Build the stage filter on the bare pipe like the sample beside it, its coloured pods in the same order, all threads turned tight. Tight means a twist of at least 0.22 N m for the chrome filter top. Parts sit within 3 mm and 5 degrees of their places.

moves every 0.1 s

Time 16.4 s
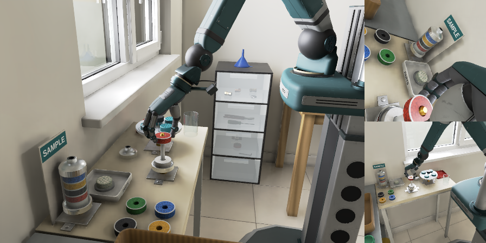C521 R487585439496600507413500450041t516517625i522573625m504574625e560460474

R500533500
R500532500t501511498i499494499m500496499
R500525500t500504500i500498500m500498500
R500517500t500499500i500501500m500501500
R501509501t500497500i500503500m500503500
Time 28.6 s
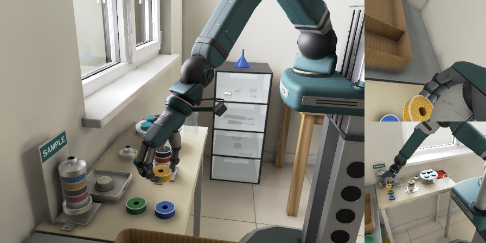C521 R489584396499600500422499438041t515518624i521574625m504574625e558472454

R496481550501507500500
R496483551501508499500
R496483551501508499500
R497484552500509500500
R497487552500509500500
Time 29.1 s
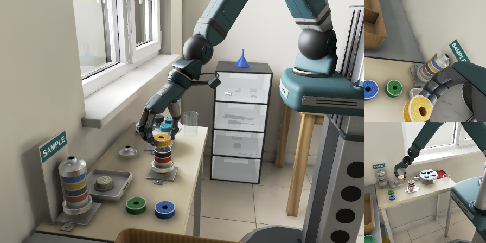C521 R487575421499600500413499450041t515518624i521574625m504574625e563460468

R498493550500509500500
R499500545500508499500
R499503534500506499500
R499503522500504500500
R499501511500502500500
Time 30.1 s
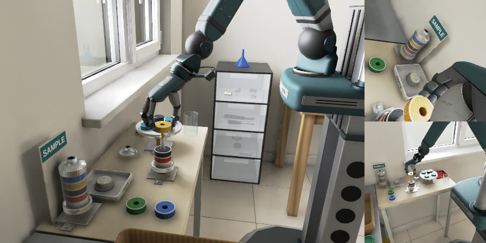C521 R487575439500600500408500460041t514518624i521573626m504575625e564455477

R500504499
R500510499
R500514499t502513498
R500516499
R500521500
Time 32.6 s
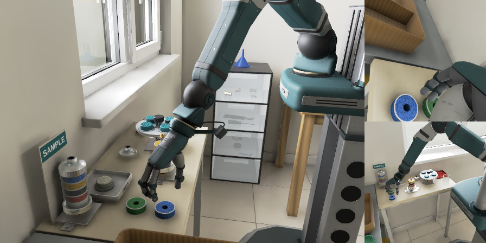C521 R491602396501600501422501437056t515511625i521582626m504582625e554479452

R500520486
R501510494
R501503498
hold
hold
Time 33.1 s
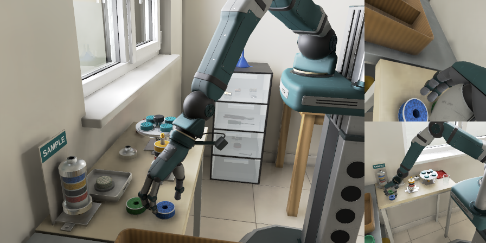C521 R491606394500600500422501437056t515511625i521582626m504582625e552484449

R500507500
R500513500t500506500i500496500m501495500
R500512500
R500507500i500495500m500495500
Rt500504500i500495500m500495500
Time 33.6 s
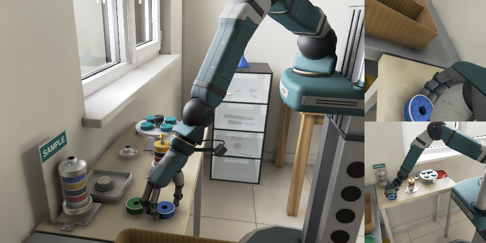C521 R491610394500600500422500437046t515516625i521578626m504577625e551487448

Rt500504500i500494500m500495500
Rt500499500i500494500m500500499
Rt500501500i500498500m500499500
Rt501507499i500497499m500498499
Rt501513498i499494498m500496499
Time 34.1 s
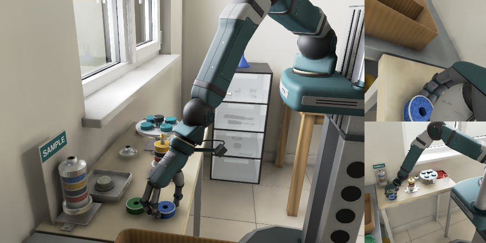C521 R491610394500600500422500437043t515517625i522574626m504575625e551487448

Rt501515497i499492498m500495499
hold
R500498501i500491499m500495499
R500492503
R499483505
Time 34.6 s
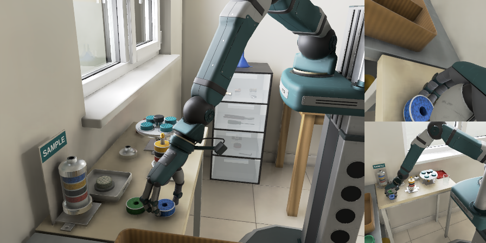C521 R491608395500600500422500437041t515518624i521574626m504575625e551486449

R499470511500501501500
R498460518500503500500
R497456527500504500500
R495457533500505500500
R495460539501505500500
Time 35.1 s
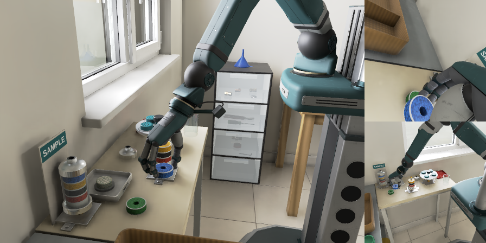C521 R489588407499600500419499442041t515518624i522574626m504575625e557470458

R495463543501506500500
R495467546500508500500
R495472548500510499500
R496483549500510499500
R497493547500509499500
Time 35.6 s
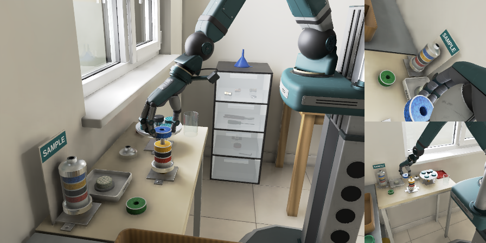C521 R488575430500600500411500455041t515518624i522574626m504575625e564457472

R498501537500507500500
R498503525500504500500
R499502513501502500500
R499501506
hold
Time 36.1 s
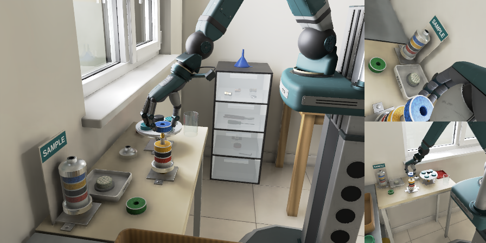C521 R487575439500600500408500460041t515518624i522574626m504575625e564455477

hold
R499505499
R499511499
R499516499
R500519500500500500500t501510499i499494499m500496499
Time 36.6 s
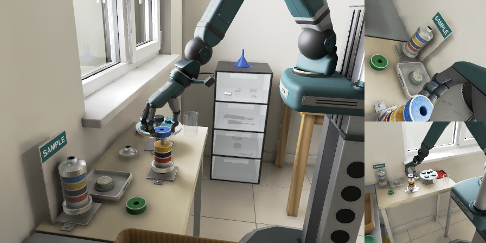C521 R487580439500600500408500460041t515518624i522574626m504575625e562457475

R501519500t500503500i500498500m500499500
R500516500t500499500i500501500m500501500
R500509500t500497500i500503500m500503500
Rt500495500i500505500m500505500
Rt500494500i500508500m500507500
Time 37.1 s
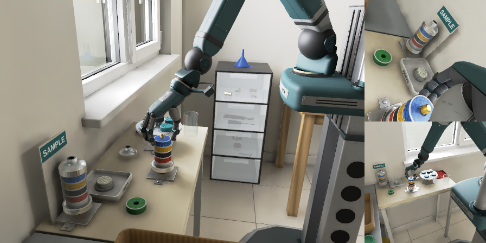C521 R487586439500600500408500460050t515514624i521578626m504579625e558461474

Rt500496500i500506500m500505500
Rm500502500
R500499501t500496500i500505500m500505500
R499494505500501500500t500495500
R498488512500503500500
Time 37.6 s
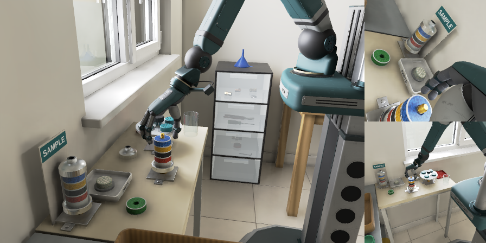C521 R487584440500600500408500461064t515508624i522586626m504586625e559460474

R500481524500505500500
R503477535500507500500
R508480545500509499500
R512486551500511499500
R515494554500511499500
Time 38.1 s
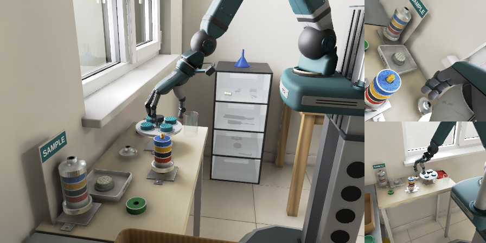C521 R491575460500600499403500475065t515506624i522587626m504587625e567452484

R517499555500512499500
R518502555500512499500
R519504554500512499500
R520506555500513499500
R519508555501513500500
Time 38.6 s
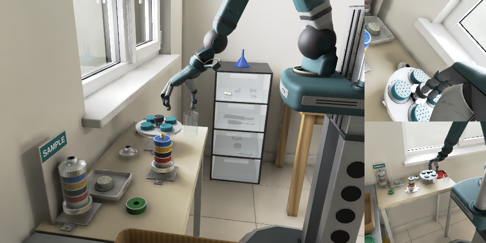C521 R501577487501600498400501498065t515506624i522587626m504587625e572448494

R519511554501513500500
R519514552501512501500
R517518548501511501500
R514520541501510500500
R509519529501507500500
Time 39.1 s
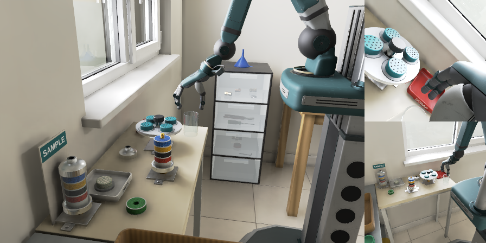C521 R509585510500600499402500518065t515506624i522587626m504587625e570450503

R504515518501504500500
R502508510
R501503505
hold
hold
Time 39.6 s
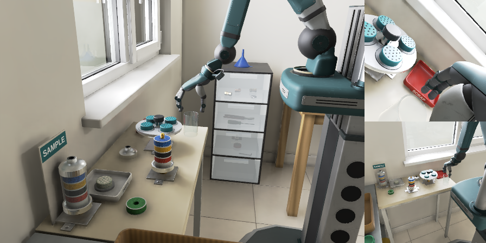C521 R510588513500600500402500520065t515506624i522587626m504587625e566452506

R500503497
R500507495500499500500
R500513496
R499517498t501506500i500497499m500495500
R499514499
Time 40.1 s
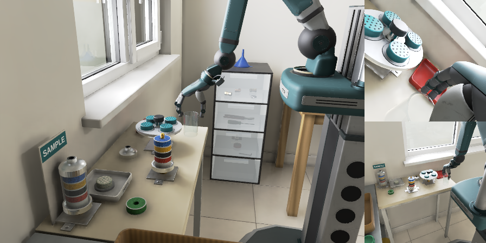C521 R510594512500600500402500519061t515509624i521585625m504585625e561455506

R500507500i500496500m500495500
Rt500505500i500494500m500495500
Rm500495500
Rt500499500i500495500m500495500
Rt500503500i500499500m501500500
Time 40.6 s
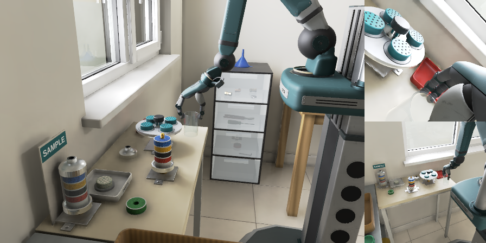C521 R510595512500600500402500519053t515511624i522579625m504579625e559457506

Rt500509500i499497500m500499500
Rt501515498i499494499m500498499
Ri499493499m500496499
Rt501514498i500491499m500494499
R500499499i500490499
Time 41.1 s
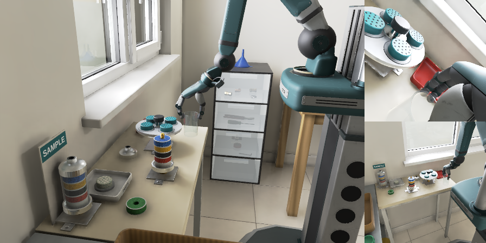C521 R510595512500600500402500519050t516514624i521580625m504580625e559457506

R501493498500499500500
R501484496
R501471491500497500500
R501462485500496500500
R499456478500494500500
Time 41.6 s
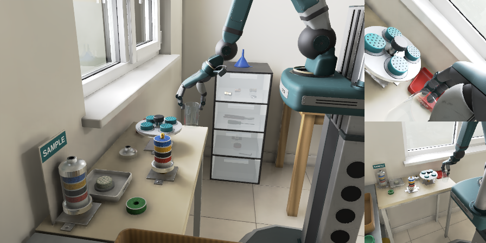C521 R510582507500600500401500514050t516514624i521579625m504580625e570449503

R497456472500492500500
R494460464501489500500
R491467458501487499500
R489475452500486499500
R486481449500486499500
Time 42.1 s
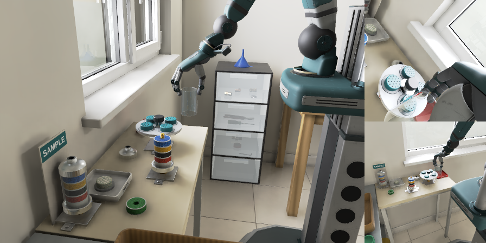C521 R506565487501600502400501493050t516514624i521579625m504579625e588442496

R485485447500486499500
R484488446500487500500
R483490446499488500500
R482491446499489500500
R480494447499491501500
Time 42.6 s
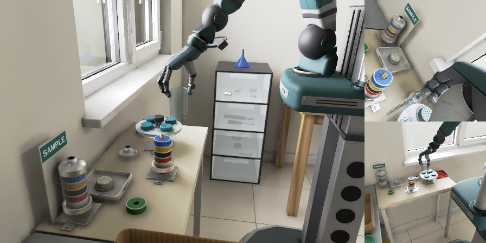C521 R497558461501600502404502471050t516514624i521579625m504579625e585443490

R479498448498492501500
R479502451498493501500
R481505456499494501500
R486505467499495501500
R492504478
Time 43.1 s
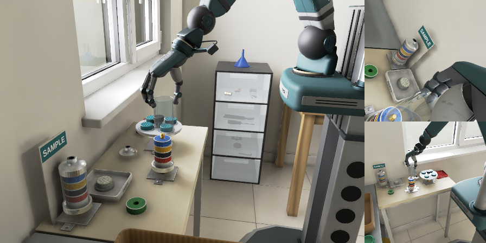C521 R488560441500600501408500461050t516514624i521579625m504579625e575448482

R497502489499499500500
R499501496
Rt499513499m501494499
hold
hold
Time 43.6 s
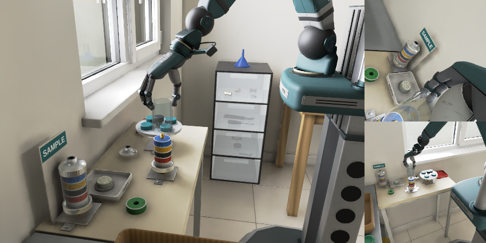C521 R487560439500600500408500460051t514513624i521579625m504579625e573449480

R501505500
R500511500t501515498i499492499m500495499
R500515501
R500516501
R501517501
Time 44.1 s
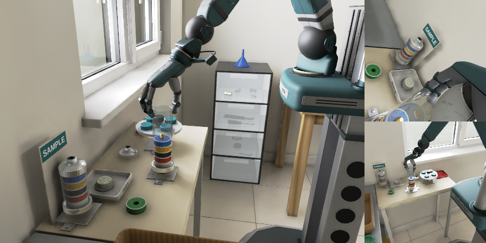C521 R487566439500600500408500460050t514514624i521579625m504579625e570451479

R500519500
R500524500
R500530500
R500533500t502514498i500492499
R500533500t502511499i500494499m500496499
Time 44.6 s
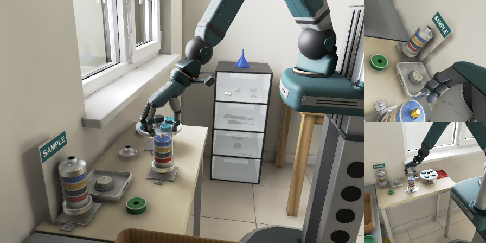C521 R487581439500600500408500460050t515514624i521579625m504579625e562457476

R500526500t500504500i500498500m500499500
R500518500t499499500i500501500m500501500
R500508501t499497500i500503500m500503500
R500502501t499495500i500505500m500505500
Rt500493500i499508500m500508500
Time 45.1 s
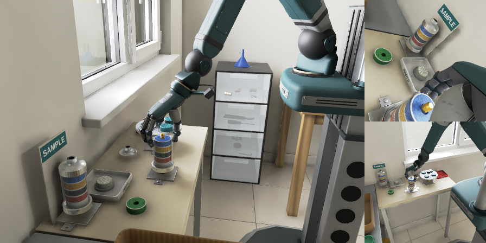C521 R487587439500600500408500460059t514509625i521583625m504583626e557462474

Rt500495500i500505500m500505500
Rt501498500
R500499501t501495500i500506500m500506500
R498496507500501500500t501494500i500507500m500507500
R493494514500503500500
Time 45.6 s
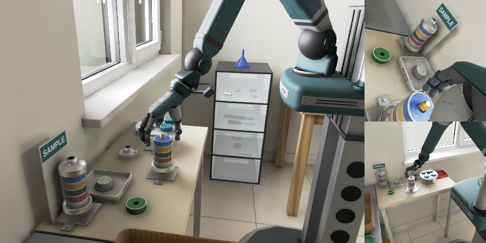C521 R487586441500600500408500462076t515502625i521593625m504593626e558461474

R483500523500506499500i500502500
R473509529500509498500
R465522528499510497500
R462531524498510498500
R461535521497510500500
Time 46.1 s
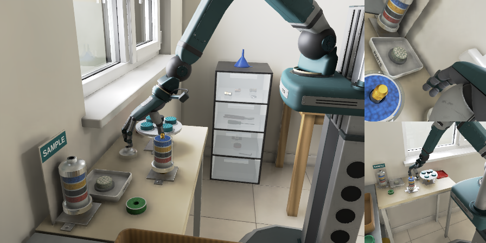C521 R471596453504600498403503477079t515500625i521594625m504594626e548469478

R461535521496510502500
R465529523497510502500
R470521525498508502500
R478512522499506502500
R486506517499504501500
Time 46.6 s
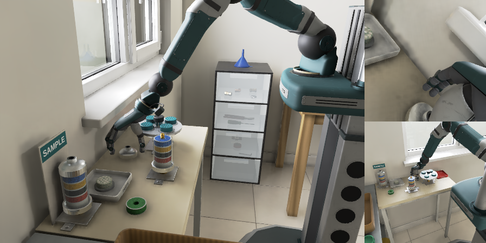C521 R456607464501600493400500491079t515500625i521594625m504594626e537484483

R493502509
hold
hold
hold
R500500501500500500500
hold
R500500501
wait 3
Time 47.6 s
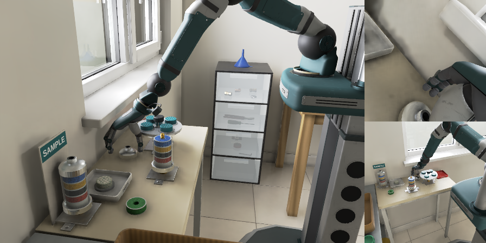C521 R455608466501600493400500492079t515500625i521594625m504594626e536485484

R500505500
R500509500t500504500i500495500m500495500
R500509500
R500504500t500504500i500495500
Rt500504500i500495500m500495500
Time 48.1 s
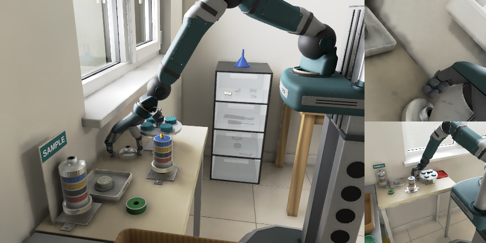C521 R455611465501600493400500492070t516504625i521589625m504589626e535487484

Rt500504500i500495500m500495500
Rt500504500i500495500m500495500
Rt500504500i500495500m500495500
Rt500504500i500495500m500495500
Rt499504500i500495500m500495500
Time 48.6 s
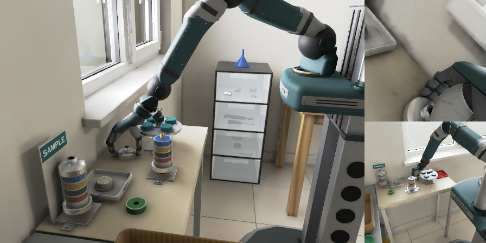C521 R455611465501600493400500492057t516509625i521581625m504581626e535487484

Rt499504500i500495500m500495500
Rt500504500i500495500m500494500
Rt500499500i500495500m500499500
Ri500495500
Ri500495500
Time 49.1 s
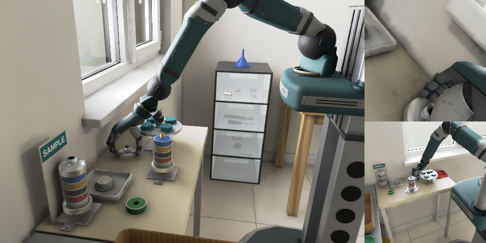C521 R455611465501600493400500492053t515509625i521574626m504579626e535487484

Rt500505500i500499500m500497499
R501500500t501512499i500496499m501495499
R505498495500499500500t501518498i500492498m501494498
R511493488500497500500t501517498i500491498
R519484480500495501500t501517498i499489498m500492499
R524475474500494501500m500492499
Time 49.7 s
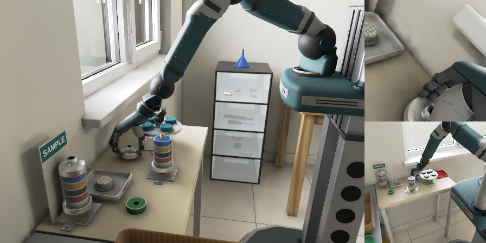C521 R459608461500600494401499488049t516512624i522573625m504578625e537484482

R524464474500494501500
R521455478500494501500
R517449483500495501500
R516448486500496501500
R520453482500496500500
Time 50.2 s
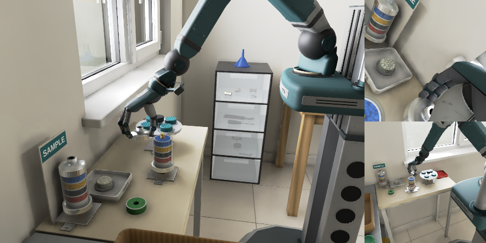C521 R469585451498600494402497479048t516512624i521573625m504577626e551465479

R526461476500495498500
R532477473500494497500
R534493472500493497500
R528503478500494498500
R519505485500496499500
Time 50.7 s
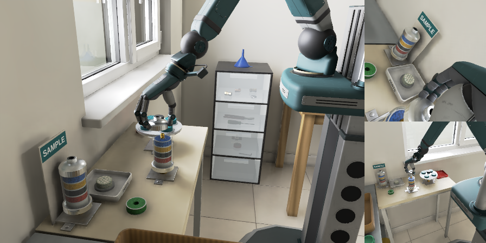C521 R484575439502600494405500469048t516512624i521573625m504577626e563456477

R509503493
hold
R501500499
hold
hold
hold
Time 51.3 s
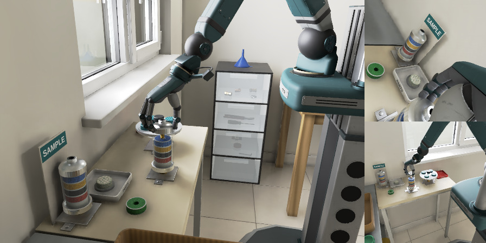C521 R487576437502600494405500468048t516512624i521573625m504577626e564456476

R500505500
R500509500
R500511501499502500500
R499509501497505499500
R499505502494509498500
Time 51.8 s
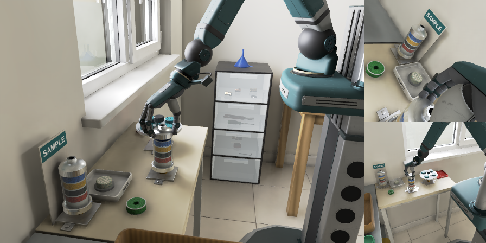C521 R487580437503600491404500472048t516511624i521572625m504577625e561458475

R499501503492512498500
R499500503490514498500
R499500503490513498500t500513499i500493499m500495499
R500500503492511499500t500504500i500498500m500498500
R500500502494508499500t500499500i500501500m500501500
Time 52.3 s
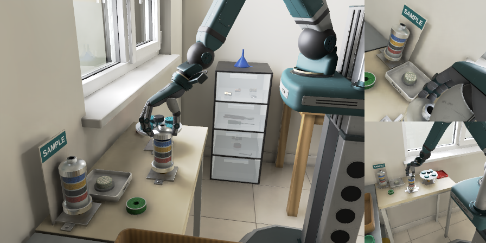C521 R486580437501597475400500493050t516511624i522573626m504578626e561458476

Rt500497500i500503500m500503500
R500500501499502500500t500495500i500505500m500505500
Rt500491500i499516500m500511500
Rt499494500i499513500m500509500
R500499500500500500500t499499500m500505500
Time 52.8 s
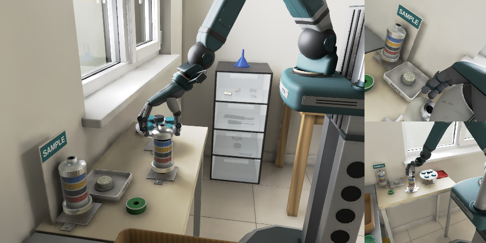C521 R486580437501596473400500496071t515502625i521588626m504589626e561458476

hold
R498501499502498500500
R494503497504495500500t500502500i501500500
R490503491506492501500t500501500
R488502483507489501500
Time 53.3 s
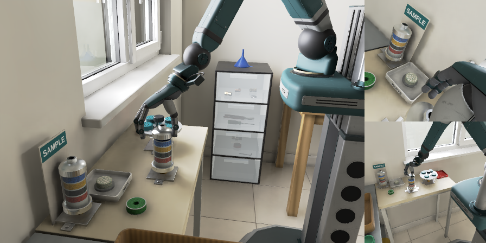C521 R483581435503598479401500487073t515501624i521589626m504589626e559460475

R484500481507489501500t500503500
R480500484506491502500t499506501
R477499492506492502500t497508501
R477500500506493502500t494510501
R481500509506494502500t490508500
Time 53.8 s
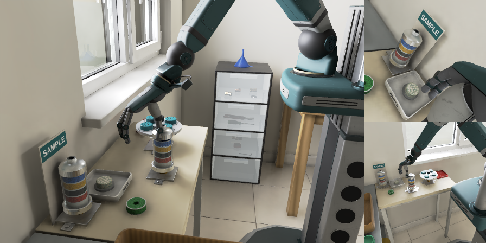C521 R473581431503599490404500473064t524509625i522589626m504589626e555465472

R487501515506494502500t488503499
R495501518506494502500t486497499
R504502520506494502500t489492499
R511502519505496502500t493489499
R516501517t497487499
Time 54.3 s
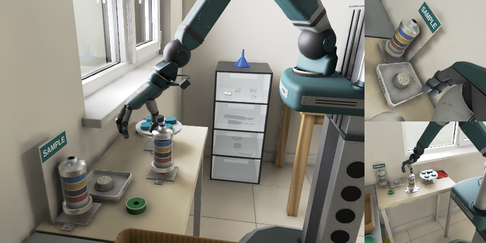C521 R472581441500600500406500465062t507512624i522589626m504589626e554464475

R520501512t501487500
R524501506500499500500t504490500
R524500497500498500500t507493500
R521500489500497500500t508496500
R515500483500496500500t507499501
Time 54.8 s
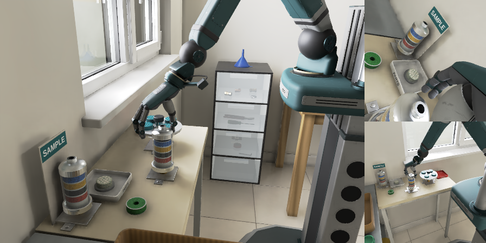C521 R483581440500600500408500462074t513499623i522589626m504589626e559460476

R509500478500495500500t505501501
R502500476500495500500t502505501
R495500477500496500500t500506501
R488500481t499507501
R481500486t499508501
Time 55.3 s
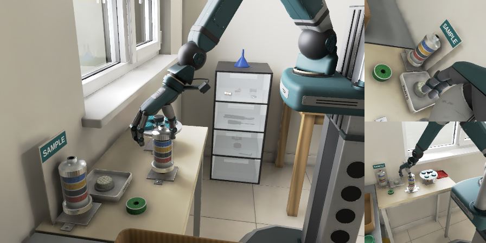C521 R482581429500600500410500456074t519500624i522589626m504589626e558462471

R477500494500501500500t497509500
R476500502500502500500t494510500
R478501511500503500500t490507499
R483501518500504500500
R491501523500504500500t487496499
